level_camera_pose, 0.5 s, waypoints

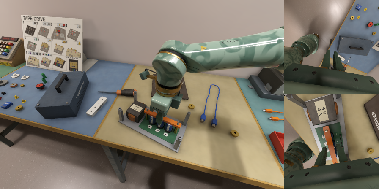R 69 345 258, 0 100 0, 50 0 87, 32. L -361 130 235, 0 100 0, 0 0 100, 12. Base. Head 0 43. Camera 1254, 0 68 73, 100 0 0
R517586314500600500550500587032 L410533309500600500500500600012 B500500500 E500500

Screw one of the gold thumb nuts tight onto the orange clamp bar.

R518580315500600500548500588040
